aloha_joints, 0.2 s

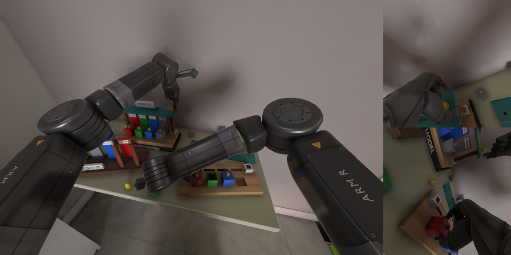R joints 108 -1 -108 106 65 -107 91, 416 -4 69, 5 -55 -83, 100 5 2, 24, tips 15 18 124, 16 70 125, 7 44 66, -10 41 59, -22 40 54. L joints 105 11 -80 47 67 -77 39, 702 96 221, 0 0 -100, -100 -4 0, 35, tips 15 -12 124, 15 -81 125, 6 -43 74, -10 -40 66, -22 -39 60. Torso joints 255. Base. Camera 121 4 501, 81 2 -58, 3 -100 0
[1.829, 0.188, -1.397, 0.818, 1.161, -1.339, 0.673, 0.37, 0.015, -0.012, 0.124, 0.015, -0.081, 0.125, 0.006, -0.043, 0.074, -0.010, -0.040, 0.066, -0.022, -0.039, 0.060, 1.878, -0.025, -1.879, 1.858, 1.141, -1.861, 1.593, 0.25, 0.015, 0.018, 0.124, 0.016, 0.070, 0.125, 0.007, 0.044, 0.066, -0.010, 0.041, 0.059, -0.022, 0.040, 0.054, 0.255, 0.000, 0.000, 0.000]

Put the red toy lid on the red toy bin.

[1.827, 0.188, -1.397, 0.817, 1.160, -1.337, 0.673, 0.36, 0.015, -0.013, 0.124, 0.015, -0.081, 0.125, 0.006, -0.043, 0.074, -0.010, -0.040, 0.066, -0.022, -0.039, 0.060, 1.875, -0.024, -1.881, 1.858, 1.138, -1.859, 1.594, 0.10, 0.015, 0.022, 0.123, 0.016, 0.066, 0.124, 0.007, 0.044, 0.067, -0.010, 0.042, 0.059, -0.021, 0.041, 0.053, 0.255, 0.000, 0.000, 0.000]
